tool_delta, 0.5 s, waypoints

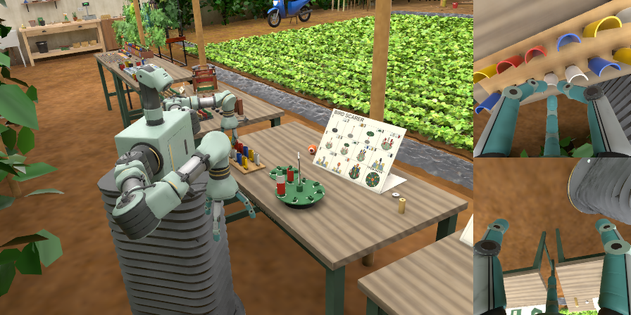R -91 664 1000, 1 100 0, 28 0 96, 142, tips 0 -82 147, 71 41 147, -71 41 147. L -102 833 2000, 0 100 0, 60 0 -80, 20, tips 0 18 146, 16 -9 146, -16 -9 146. Base. Camera 942, -4 42 91, 100 9 0

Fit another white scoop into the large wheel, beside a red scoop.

R500500500500501501500 L490553498500500500501t500500500i500500500m500500500 B500500500
